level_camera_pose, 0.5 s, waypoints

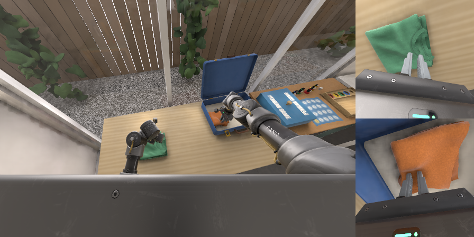R 354 807 489, 0 100 0, -24 0 97, 14. L -139 723 288, -3 99 14, 95 7 -30, 14. Base. Head 0 58. Camera 840, 0 85 53, 100 0 0
R588702372500600500476500597014 L465681322497599514595507470014 B500500500 E500500

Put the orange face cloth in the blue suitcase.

R589702371500600500476500597026
